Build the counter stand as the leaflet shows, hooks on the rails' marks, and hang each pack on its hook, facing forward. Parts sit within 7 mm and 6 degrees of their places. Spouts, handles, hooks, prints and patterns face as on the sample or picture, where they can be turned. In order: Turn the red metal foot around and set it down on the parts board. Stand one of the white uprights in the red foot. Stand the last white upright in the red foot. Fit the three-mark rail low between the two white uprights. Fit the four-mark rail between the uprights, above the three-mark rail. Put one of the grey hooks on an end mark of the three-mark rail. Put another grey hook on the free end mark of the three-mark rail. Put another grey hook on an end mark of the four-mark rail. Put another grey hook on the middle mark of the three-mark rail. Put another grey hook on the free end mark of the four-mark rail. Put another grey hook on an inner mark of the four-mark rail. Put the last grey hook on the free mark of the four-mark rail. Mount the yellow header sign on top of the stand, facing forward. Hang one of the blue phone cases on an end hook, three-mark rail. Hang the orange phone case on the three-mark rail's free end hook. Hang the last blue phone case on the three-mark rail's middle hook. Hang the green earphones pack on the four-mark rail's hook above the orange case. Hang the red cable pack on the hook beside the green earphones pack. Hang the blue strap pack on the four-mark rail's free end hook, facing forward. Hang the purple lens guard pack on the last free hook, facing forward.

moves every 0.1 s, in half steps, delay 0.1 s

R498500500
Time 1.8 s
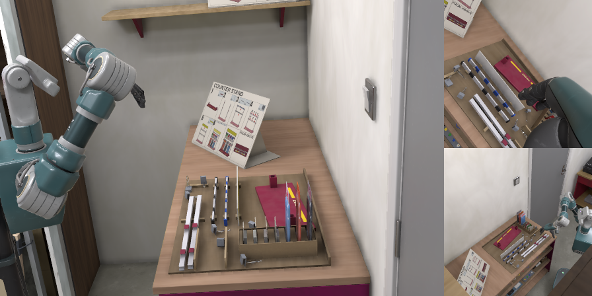C522 R413625664500600500595500532096t515488623i521606624m504606625r487607622l472604602e424581581

R498494500
R498480500e500482500
R496464500e500464500
R496458500e502456500
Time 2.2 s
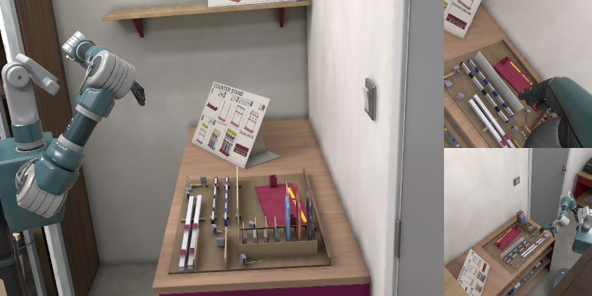C522 R413622664500600500595500532096t515488623i521606624m504606625r487607622l472604602e424580581

R496466500e502462502
R498480500e502478502
hold
hold
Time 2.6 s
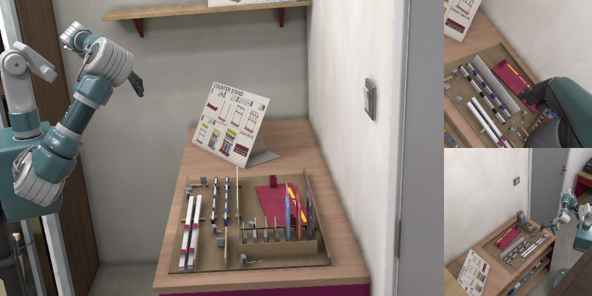C522 R413616664500600500595500532096t515488623i521606624m504606625r487607622l472604602e424572581

hold
hold
B500501500
B502504498
B504511496
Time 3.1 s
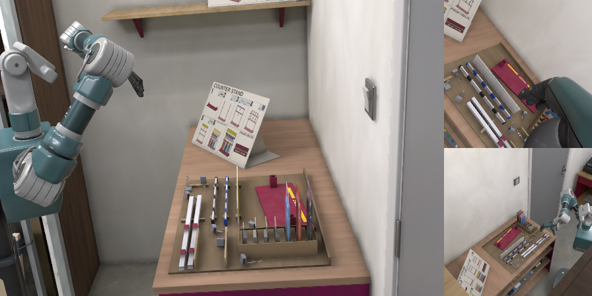C522 R413616664500600500595500532096t515488623i521606624m504606625r487607622l472604602e424572581

B507518493
B509526491
B511533488
B513539485
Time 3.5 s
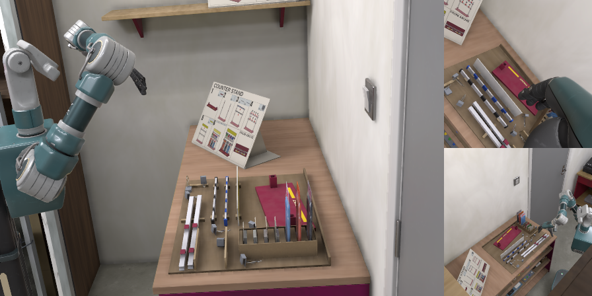C522 R415616671500600500595500530096t515488623i521606624m504606625r487607622l472604602e424572587

B516544483
B518549482
B520553480
B521557478
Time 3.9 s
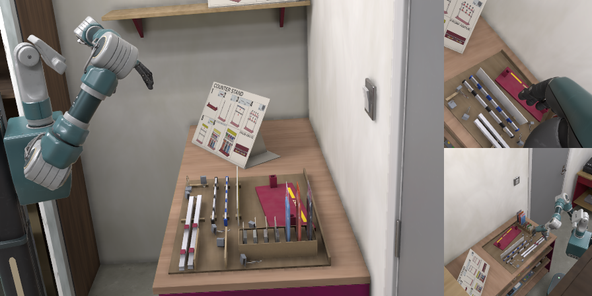C522 R419616687500600500597500525096t515488623i521606624m504606625r487607622l472604602e424572602

B523561477
B523564476
B524565475
B524566474
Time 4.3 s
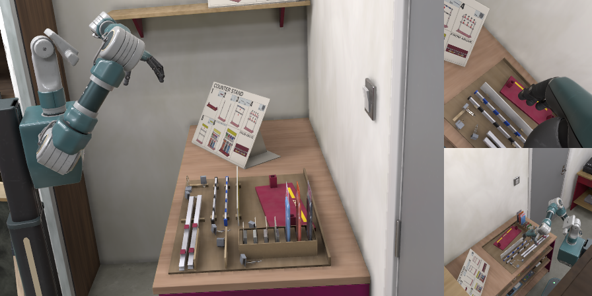C522 R426616710500600500598500518096t515488623i521606624m504606625r487607622l472604602e426572623

B525567474
B525567475
B524566475
B523564476
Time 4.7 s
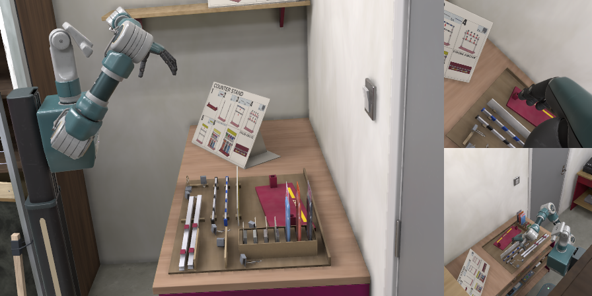C522 R436616734500600500599500511096t515488623i521606624m504606625r487607622l472604602e429572647

B522561477
B522557478
B520553479
B518549481
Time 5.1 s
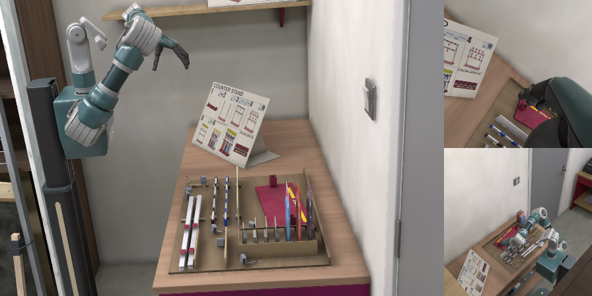C522 R445616755500600500600500504096t515488623i521606624m504606625r487607622l472604602e433572669

B516544484
B514538486
B511532488
B509526490
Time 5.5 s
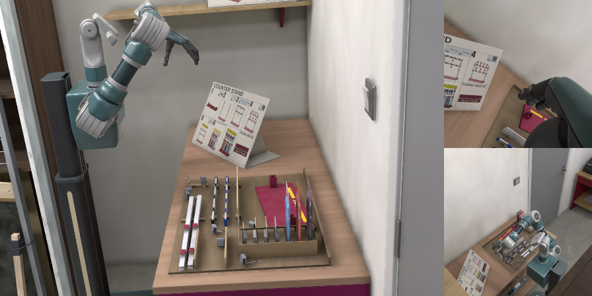C522 R454616769500600499600500500096t515488623i521606624m504606625r487607622l472604602e437572685

B506519493
B504512495
hold
hold
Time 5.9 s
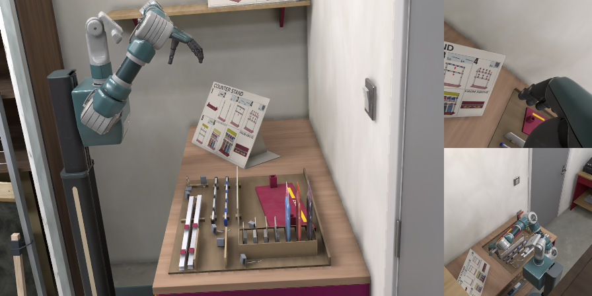C522 R457616774500600499600500498096t515488623i521606624m504606625r487607622l472604602e439572692

hold
B500501500
R494504505502500504500
R489508511507498509500
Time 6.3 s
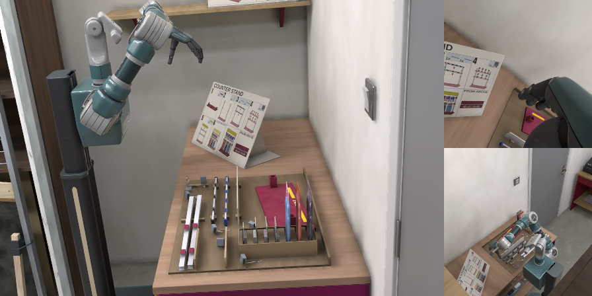C522 R456616773500600500600500498096t515488623i521606624m504606625r487607622l472604602e439572692

R484512516514498515500e509506491
R476514517518498520500e508508485
R466514520523500528500e514512482
R457514527530500537500e520518478
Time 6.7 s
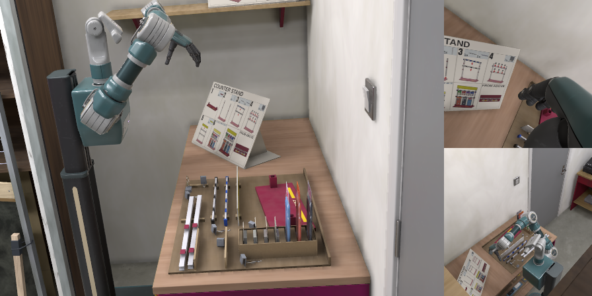C522 R452619777488599510599513500096t515488623i521606624m504606625r487607622l472604602e441574690

R449510532535502545500e523520473
R441502532540504550500e525526469
R435490533542508558500e528530465
R433476533545512566500e530534463
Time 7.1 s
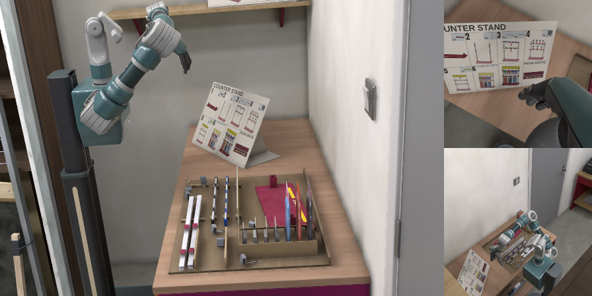C522 R440620785458584535590544505096t515488623i521606624m504606625r487607622l472604602e445578685

R435458533548516573500e530538461
R441438530549520583500e530544457
R452420523548524591500e529548455
R471404515545528598500e529552453
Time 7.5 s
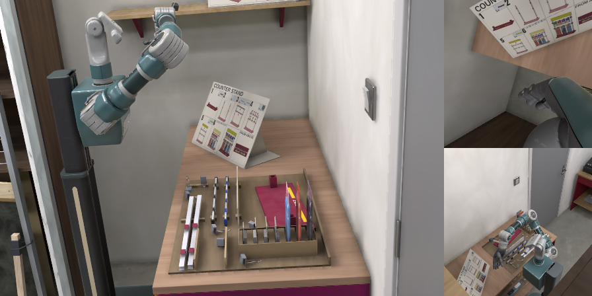C522 R427608792430535563556581517096t515488623i521606624m504606625r487607622l472604602e451585678

R494392505543532604500e529556451
R525388493540534612500e525560449
R556390482537536619500e523564447
R587404471531536623500e519568448
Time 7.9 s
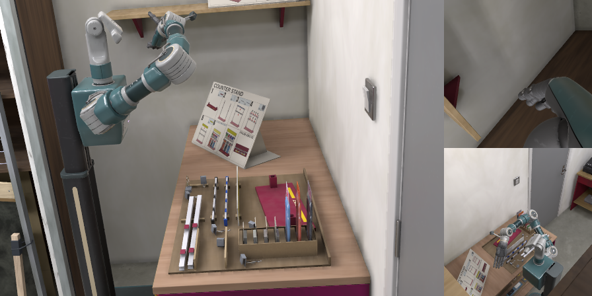C522 R429583793449464578492592538096t515488623i521606624m504606625r487607622l472604602e456595668

R614424460527538626500e515570448
R635450449524538628500e508568447
R642478437522536630500
R641508427520534631500
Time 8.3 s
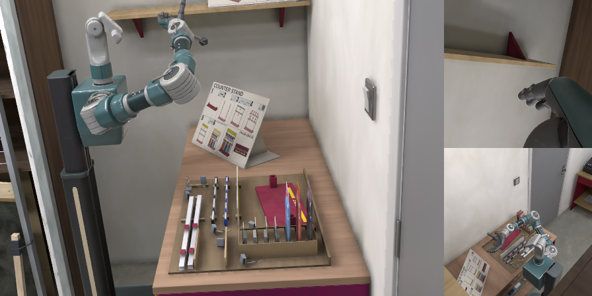C522 R456568784522435573438548562096t515488623i521606624m504606625r487607622l472604602e459608657

R630538420518534629500e488552443
R616564415515534625500e484550445
R597592413513532621500e478546446
R577612413512532617500e477546450
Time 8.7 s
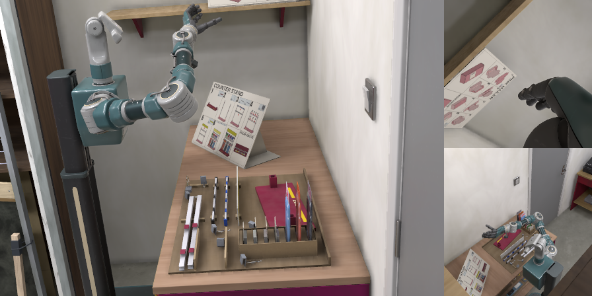C522 R485579765582479553443480580096t515488623i521606624m504606625r487607622l472604602e457618645

R553624414510534614500e475542452
R527632417507534608500
R505632419505534600500
R486628423502534592500e470528461
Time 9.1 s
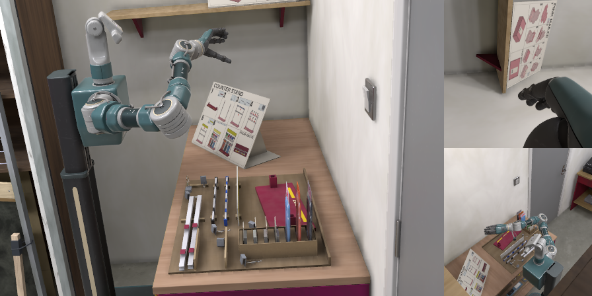C522 R496608746582546534495447585096t515488623i521606624m504606625r487607622l472604602e452627635

R470622427497534585500e472528465
R458612430494532577500e473526469
R451596435493530569500e473524471
R447584441492526561500e473518475
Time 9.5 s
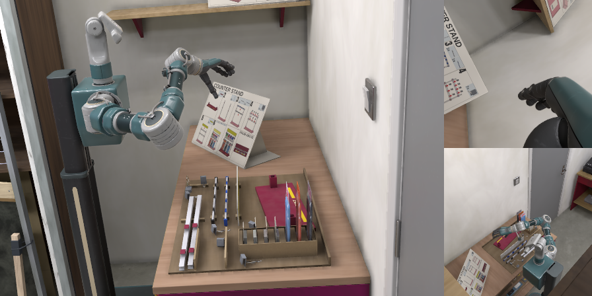C522 R488634730548586516544460581096t515488623i521606624m504606625r487607622l472604602e446633628

R446570447490524553500e478516478
R449558453489522545500e480512482
R452546461490518539500e482510486
R461534470491514531500e484506486
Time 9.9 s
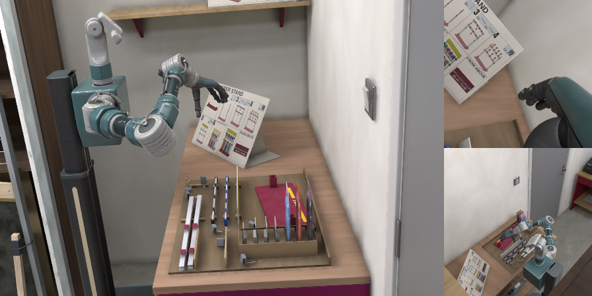C522 R476649718515599505567486573096t515488623i521606624m504606625r487607622l472604602e441636623

R470524479494510521500e487506489
R478516486496506515500e491506495
R487508493497504508500
hold
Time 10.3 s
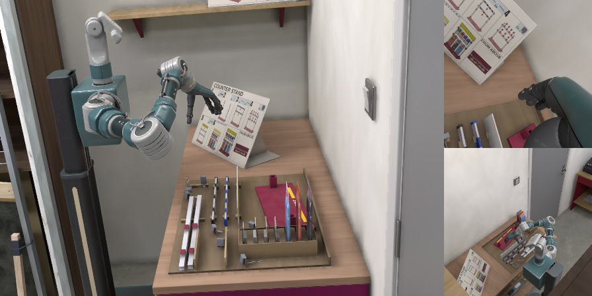C522 R470654713501600501573499569096t515488623i521606624m504606625r487607622l472604602e438637621

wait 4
R496498504
hold
hold
hold
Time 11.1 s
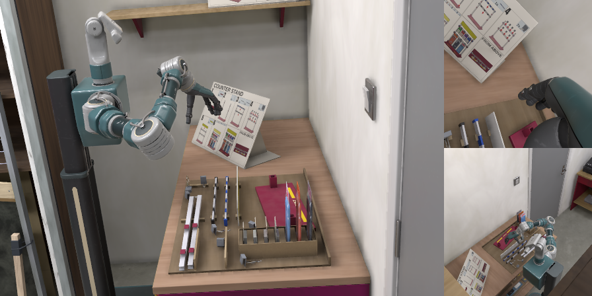C522 R470654713500600500573500568096t515488623i521606624m504606625r487607622l472604602e439637621

hold
Ri498500500m500487500r500495501
Ri496500500m500461491r500472499l501485506
Ri495500500m501444468r501440477l505454502
Rm502454454r502442452l507437477
Ri498500500m502477460r505467448l506453454
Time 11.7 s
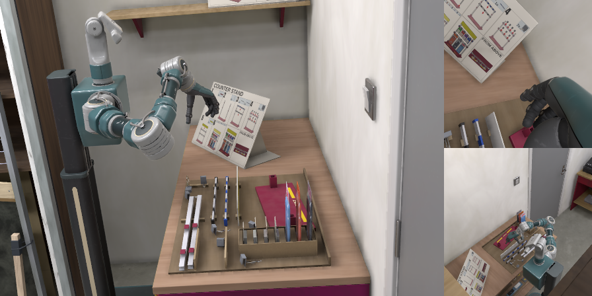C522 R470654713500600500573500568078t515488623i517605624m505556605r485558611l473571608e439637621

Rr503492468l504482458
Rr500499492
Rm500500498r500500498l501500496
R502502502500498500500t500504501i500496501r499501498l501500497
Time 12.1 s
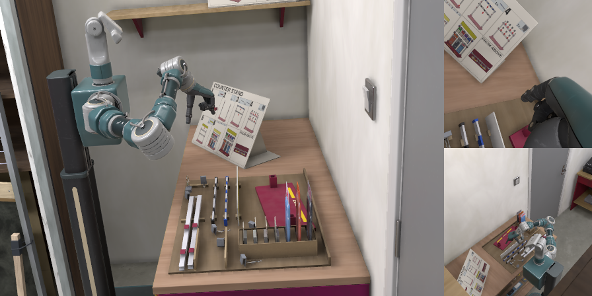C522 R470654713500600500573500568072t515488623i515605624m506543575r491539569l478539562e439637621

R516506500498492500500t500510501i500490501
R536514498498484500500t500511501i500488501l500501498
R560524498498474500500t500513500i500487500
R578530496496468502500t500512500i500487500
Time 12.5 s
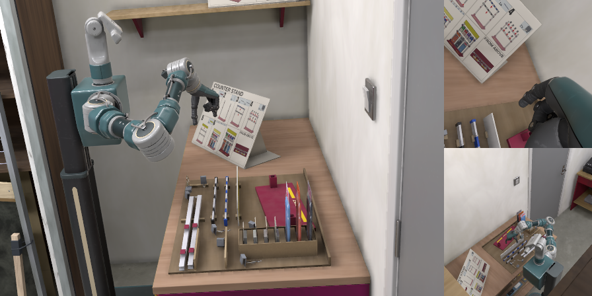C522 R475656712500600499567500574056t515498624i516594625m506543574r490540566l479539560e439639622

R586534495496464502500t500513500i500487500
R588534497496462500500t500514500i500488500
R588536497496462500500t500507500i500495500r500500499
R588536495496462500500t500499500i499500500r500499500
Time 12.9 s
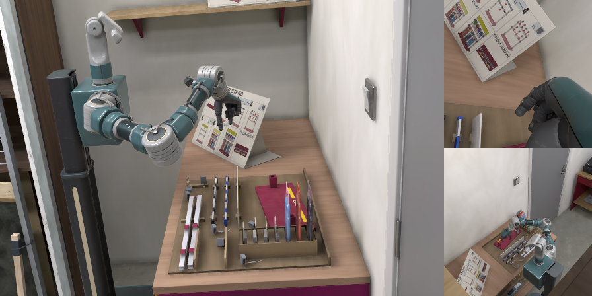C522 R493663711498600497546504589032t515514624i516578625m506543574r490540566l479539560e444645626

R588536495496462500500t500501500i500498500
R588534495496462498500t500503500i500497500e546506555
R588534497496462498500i500497500e549500563
R588534495496462498500t500507499i500493499r500501499e548498569
